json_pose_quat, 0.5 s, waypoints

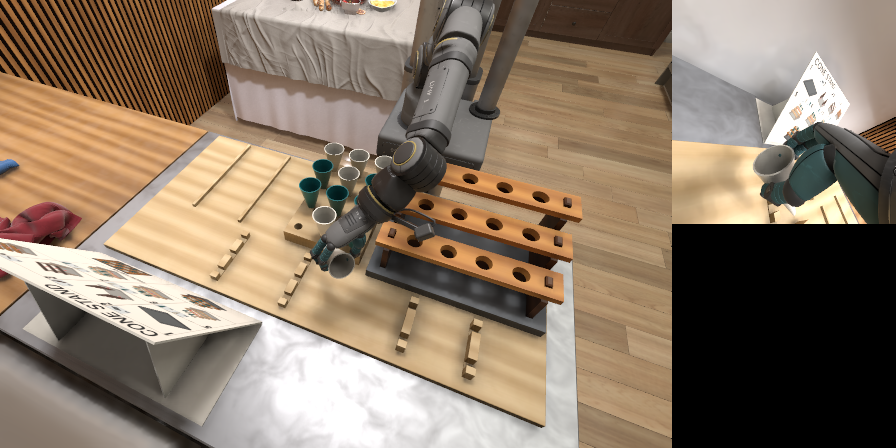R 648 -27 139, 6 -12 -99, 70 -70 13, 35, tips 12 14 104, 17 62 105, 3 60 105. Base. Camera 955 96 636, -59 -24 -77, -39 92 1
{"arm": {"position": [0.648, -0.027, 0.139], "rotation": [0.067, 0.921, 0.383, 0.003], "gripper": 0.035, "thumb": [0.012, 0.014, 0.104], "index": [0.017, 0.062, 0.105], "middle": [0.003, 0.060, 0.105]}, "base": [0.000, 0.000, 0.000]}

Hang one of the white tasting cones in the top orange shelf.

{"arm": {"position": [0.557, 0.056, 0.195], "rotation": [-0.160, 0.816, 0.543, 0.119], "gripper": 0.020, "thumb": [0.013, 0.026, 0.103], "index": [0.018, 0.056, 0.104], "middle": [0.003, 0.057, 0.104]}}
